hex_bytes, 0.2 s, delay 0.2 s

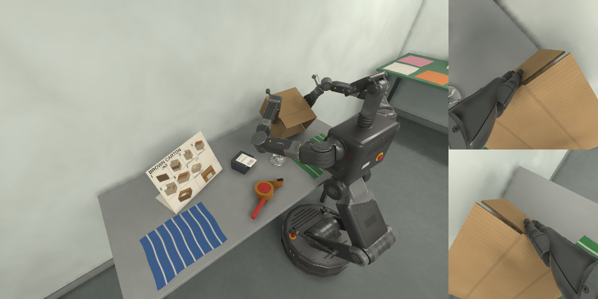R 466 846 1369, -89 41 -20, 26 81 53, 30, tips 54 104 74, 27 144 96, 5 154 101, -18 145 97, -41 124 83. L 330 847 1305, 72 42 55, 58 -80 -14, 29, tips 55 -104 74, 26 -144 97, 4 -154 102, -18 -145 98, -40 -123 85. Base. Camera 1876, -5 67 74, 100 8 0

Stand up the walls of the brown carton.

7B37BF7D78018926E2B588008008008067DF81D8008008008008008008008008007B185E7D87F189B913B478008008008008008008097DB7D9800800800800800800800800800
